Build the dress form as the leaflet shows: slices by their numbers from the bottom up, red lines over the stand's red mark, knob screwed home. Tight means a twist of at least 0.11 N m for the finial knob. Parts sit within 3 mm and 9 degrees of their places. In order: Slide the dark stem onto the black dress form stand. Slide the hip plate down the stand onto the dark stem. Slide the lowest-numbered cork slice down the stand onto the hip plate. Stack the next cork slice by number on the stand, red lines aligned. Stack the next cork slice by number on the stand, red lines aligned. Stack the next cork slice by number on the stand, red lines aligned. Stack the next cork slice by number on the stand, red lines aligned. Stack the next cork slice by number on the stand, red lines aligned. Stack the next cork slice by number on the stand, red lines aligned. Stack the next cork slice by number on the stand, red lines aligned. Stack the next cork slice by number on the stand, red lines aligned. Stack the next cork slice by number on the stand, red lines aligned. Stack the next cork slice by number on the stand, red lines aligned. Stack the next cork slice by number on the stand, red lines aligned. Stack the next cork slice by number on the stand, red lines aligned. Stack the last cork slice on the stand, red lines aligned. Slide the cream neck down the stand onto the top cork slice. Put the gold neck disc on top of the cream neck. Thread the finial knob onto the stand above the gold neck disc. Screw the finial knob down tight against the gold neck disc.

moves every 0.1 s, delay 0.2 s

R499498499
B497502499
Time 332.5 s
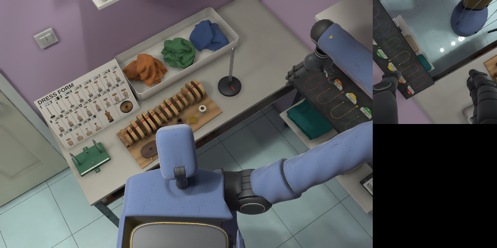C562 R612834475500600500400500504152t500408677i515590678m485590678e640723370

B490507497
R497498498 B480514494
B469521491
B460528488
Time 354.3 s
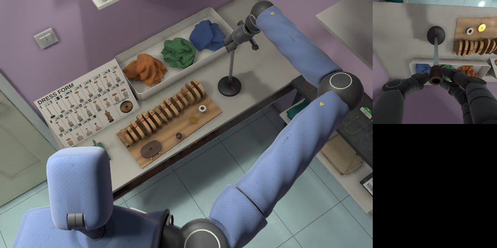C562 R533825520476590536415498447023t500477676i515523678m485522678e590722388

hold
hold
hold
hold
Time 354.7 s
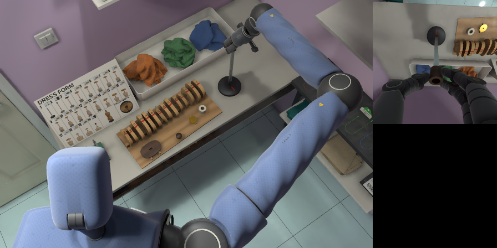C562 R533827520476590536415499447023t500477676i515523678m485522678e591722388

hold
R499499499
R499500498
R498501498
R498503498
R498503499
R499504499
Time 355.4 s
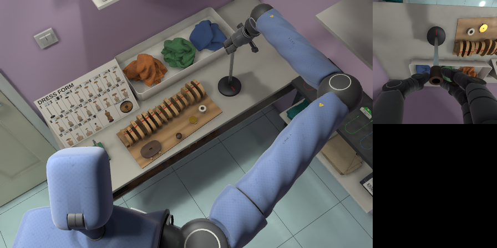C562 R533827519476590536415499447023t500477676i515523678m485522678e591723388

R499503499
R499503498
hold
hold
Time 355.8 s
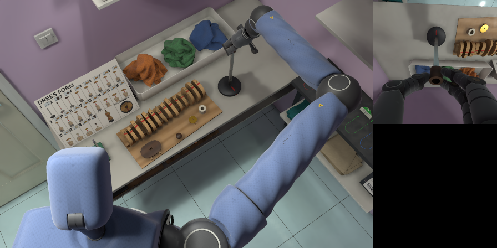C562 R533830519476590536415499447023t500477676i515523678m485522678e591724388

hold
hold
R498505499
R498514499
R499528499e493516508
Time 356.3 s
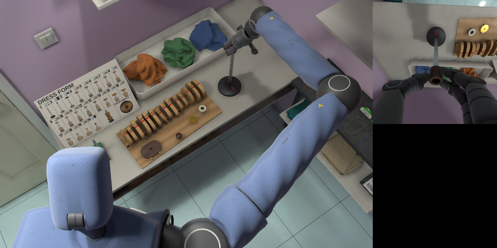C562 R533830519476590536415499447023t500477676i515523678m485522678e591724388

R499538500e494520508
R498546499
R499548499
R499551498
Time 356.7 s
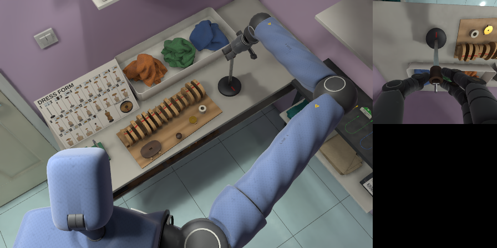C562 R533841519476590536415498447023t500477676i515523678m485522678e589729390

R499548499
R498548498e490531507
R499549498e488531509
R499549499e486533510
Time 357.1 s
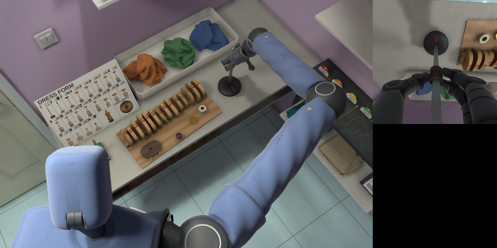C562 R533865520476590536415498447023t500477676i515523678m485522678e586744393

R499548499e485534509
R499546498e485535508
R499542498e485533507
R499533499e486526506
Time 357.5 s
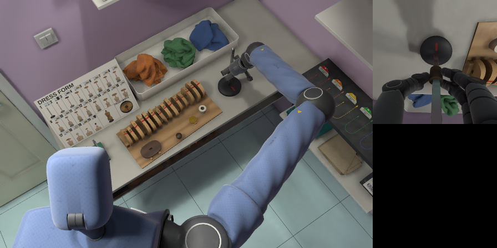C562 R533883520476590536415498447023t500477676i515523678m485522678e582753395

R498524499
R499512499
R499506498
hold
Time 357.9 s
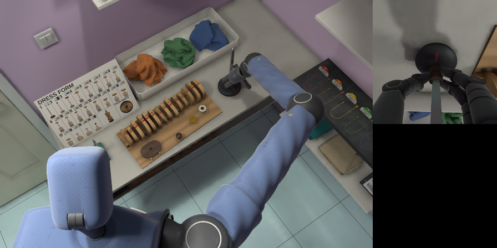C562 R533898520476590536415498447023t500477676i515523678m485522678e577763397

R499499499
hold
hold
R499497498t500503499i500496499m500497499
R500496498t500499500i500499500m500499500
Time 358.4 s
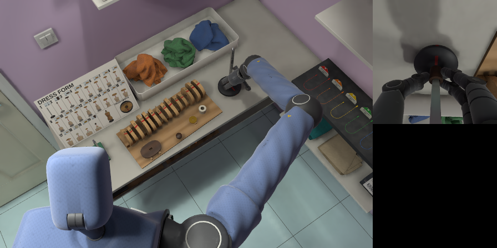C562 R533901519476590536415499448023t500477676i515523678m485522678e577764396

R500495497t500499500i500502500m500502500
R500496497t500498500i500503500m500503500
R501496497t500497500i500504500m500504500
R500496497t500492500i500508500m500508500
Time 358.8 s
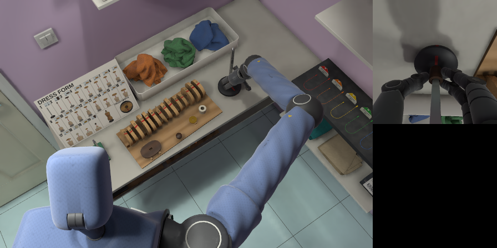C562 R533900519476590537415499448025t500475677i515523678m485523678e578764396

R501493495t500484500i500515500m500515500
R502489492t500478500i500522500m500522500
R504482485499501502500t500475500i500526500m500526500
R502476476497504504500t500474500i500527500m500527500
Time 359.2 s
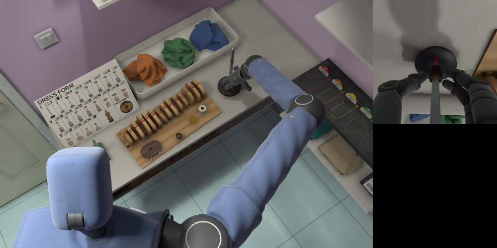C562 R534898517476590537415499448049t500463677i515535678m485535678e581762394

R497473466494510509500t500480500i500520500m500521500
R487473460491515514500e527495473
R475479455488521520500e526504471
R463484455486524524500e523514469
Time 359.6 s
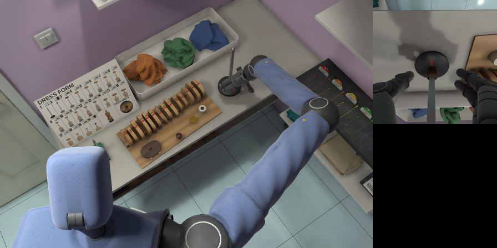C562 R535890509473590535412492454104t500436677i515563679m485563679e589758388

R455490455484526526500e519525469
R451492457484527527500e517528468
R449495458484528527500e515532467
R447496459484528527500e513535465
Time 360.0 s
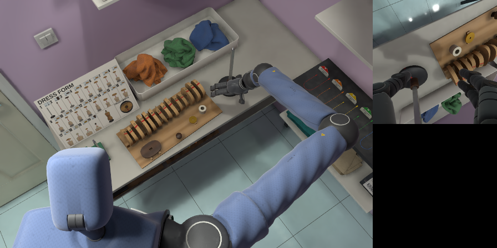C562 R520883488455584529411454495113t500432677i515567679m485567678e602764371

R446498459484528527500e511538464
R444500460485528528500e508540463
R443501460485528528500
R442501460485528527500
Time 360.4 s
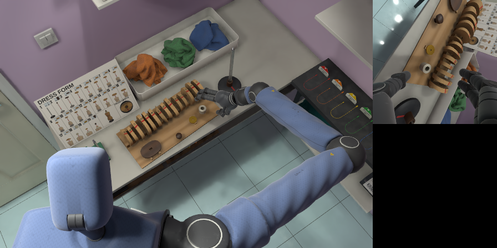C562 R502881473441574532435433535113t500432677i515567679m485568678e607774360

R442502460485528527500
R442503461486528527500e494546465
R443504463486528527500e490547467
R443506465486528527500e484550471
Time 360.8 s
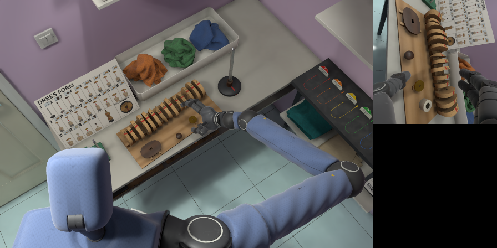C562 R479881457431559542482430569113t500432677i515567679m485568678e608791346

R443509467486528526500e477551476
R443511469486528526500e469556477
R444514470486528525500e462561474
R447517471487526523500e455565472
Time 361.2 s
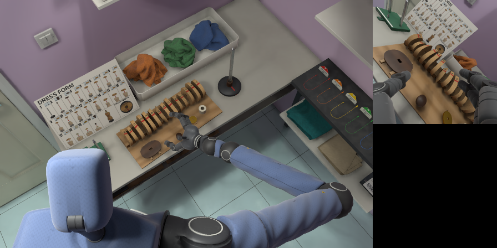C562 R454884441433544560540454579113t500431677i515567679m485568678e598816333

R456517477490521519500e457555474
R468519483493516513500e464542479
R482515491497509507500
R491511496499504503500
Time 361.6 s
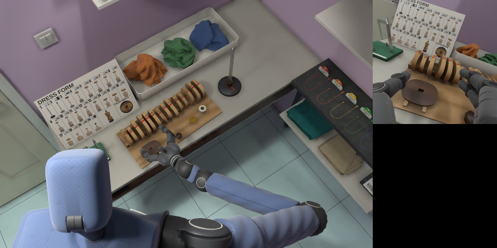C562 R437889432441539571571482568113t500431677i515567679m485568678e586834326

R498505499
hold
hold
hold
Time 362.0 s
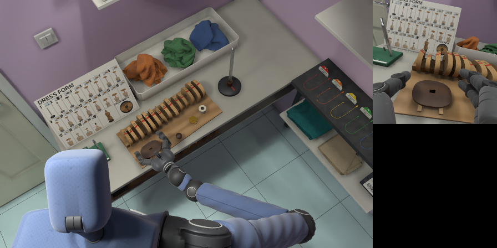C562 R433894430445538575577490562113t500431677i515567679m485568678e579841322

hold
hold
R498500499
hold
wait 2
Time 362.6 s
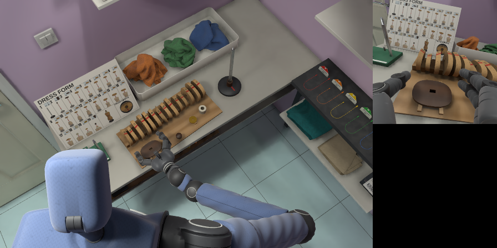C562 R433895430445538575577489562113t500431677i515567679m485568678e579841322

R499502500
R500507499
R500513499
R500517498
R499518499
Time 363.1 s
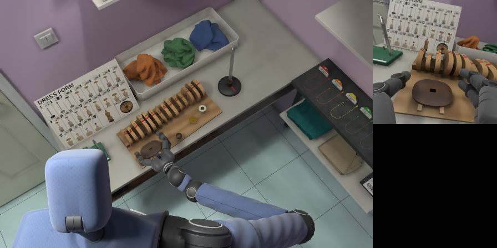C562 R433897430445538575577489562113t500431677i515567679m485568678e578842321

R499516499e497502500
R499511499
R500507499
R499503499
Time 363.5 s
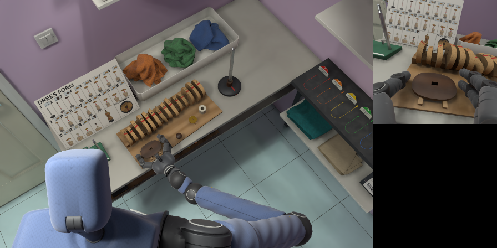C562 R433903430445537575577490562113t500431677i515567679m485568678e576844320

hold
hold
hold
hold
R500501499
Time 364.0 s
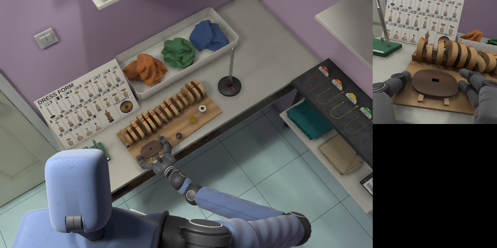C562 R433906430445537575577489562113t500431677i515567679m485568678e576844320

R500502499
R500503499
R499503499
R499499499t500499500
hold
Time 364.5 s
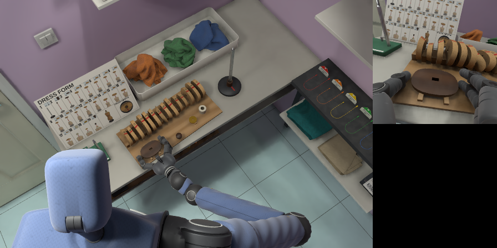C562 R433906429445537575578490562113t500431677i515567679m485568678e576844320

hold
hold
hold
hold
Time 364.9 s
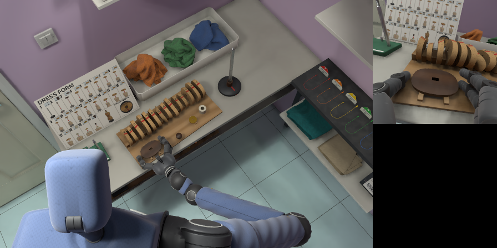C562 R433906429445537575577490562114t500431677i515567679m485568678e576844320

R500498498t500506500i500495500m500495500
R502497497t500512500i500489500m500489500
R502497498i500489500m500489500
Rt500501500i500501500m500501500
Ri500501500m500497500
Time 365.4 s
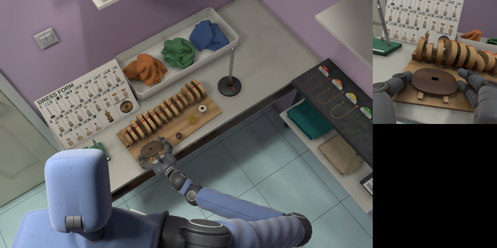C562 R434906429445538575577489562102t500437677i515560678m485563678e576844320

Rt500506500i500497500m500492500
Rt500512500i500491500m500488500
hold
Rt500515500i500491500m500484500
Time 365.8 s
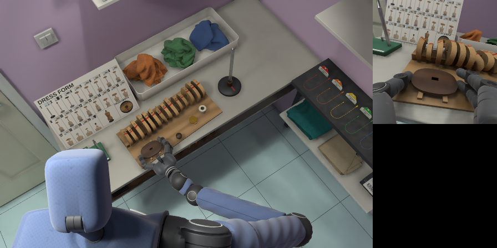C562 R434906429445538575577489562100t500437677i515558679m485562678e577844319

Ri500493500m500483500
Rt500515499i500494499m500481500
hold
R499498499
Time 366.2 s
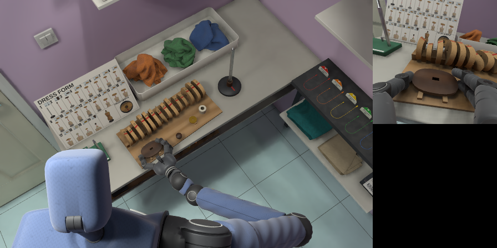C562 R434906429445538575577489562093t500440677i515547678m485563678e577844319

R499497499t500513500m500482500
R499495499t500511500i500501500m500483500
R499487500t500510500i500503500m500484500
R500478501t500509500m500485500
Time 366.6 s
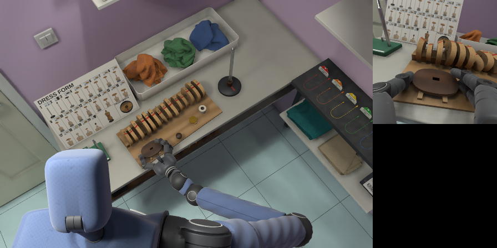C562 R434905429445538575577489562092t500440677i515545678m485564678e577844319

R505467505t500508500i500503500e514487505
R512458510t500509500m500484500e520481508
R522452518501501500500t500510500i500500501m500482500e526474510
R529450524501501501500t500511500i500499500e529470510
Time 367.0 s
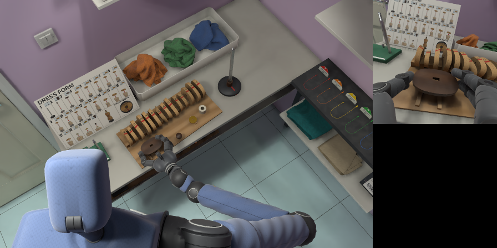C562 R435895430445538575578489562093t500440677i515548678m485564678e579841320

R536449530501501501500t500512500i500498500m500481500e531465511
R539450532501501500500e532461511
R541452533m500482500e532459511
R543454534500501500500t500511500m500484500e531458509
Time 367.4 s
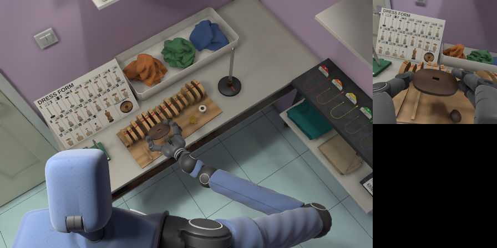C562 R451872443446536576579489561093t500440677i515547678m485564678e593826326

R544455535e529458508
R545456535t500510500i500501500e526458507
R545458537e524460506
R545459538500500500500e520463506
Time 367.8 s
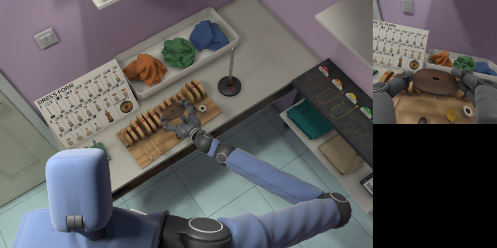C562 R466856456447536577579489560093t500440677i515547678m485564678e602813329

R544459539m500483500e517465507
R544459539501501500500e515467507
R543459539
R545460540
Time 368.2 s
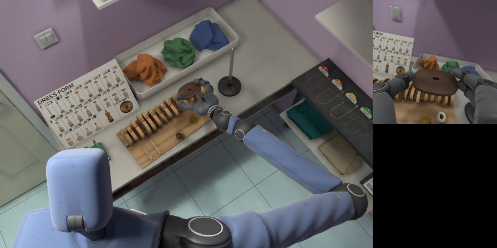C562 R487838475447535577580489559093t500440677i515548678m485564678e612795333

R545461540
R544464541e505477511
R545471543500501500500e502480515
R547478545e499485517
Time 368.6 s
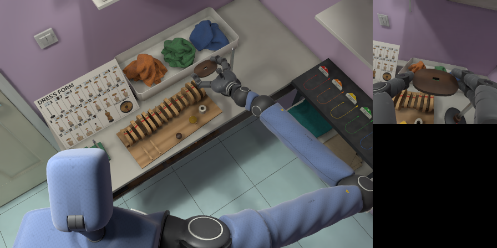C562 R504824490447535577580489559093t500440677i515548678m485564678e614787336

R546490544e496493517
R544500541e493498518
R536511532e492503515
R527515522e493506510
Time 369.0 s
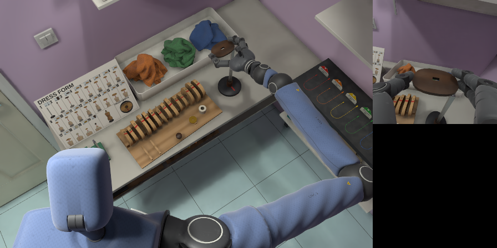C562 R523818509447535578580490559093t500440677i515548678m485564678e614781342

R514513511e495506506
R505508503e497505502
R501503500e498503502
R499500499501501500500e499502501
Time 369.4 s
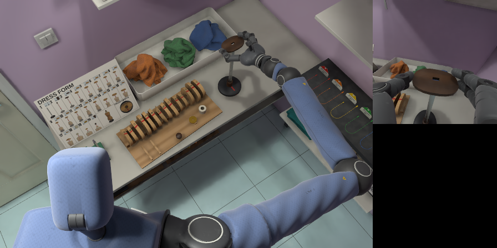C562 R533824518447535578580490559093t500440677i515548678m485564678e611782347

hold
R499498499500501500500
hold
hold
